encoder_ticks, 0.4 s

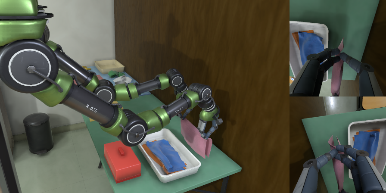R joints -11 40 65 -8 -67 -168, 752 -102 954, -1 0 -100, -100 1 1, 0, tips 0 -9 142, 12 4 143, -12 -5 144. L joints -12 40 66 -8 -68 -168, 748 97 954, -1 0 -100, 100 -1 -1, 0, tips 0 14 143, 12 -4 143, -12 1 146. Torso joints 643. Base. Camera 133 -780 1523, 37 84 -40, 92 -40 3
1920,2507,2792,1954,1283,140,0,0,-9,142,12,4,143,-12,-5,144,1914,2503,2801,1959,1279,136,0,0,14,143,12,-4,143,-12,1,146,643,0,0,2048

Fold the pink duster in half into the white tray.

1917,2480,2829,1952,1274,142,0,0,3,137,12,-3,140,-12,-15,138,1912,2476,2838,1958,1269,136,0,0,-1,137,12,2,140,-12,15,138,643,0,0,2048
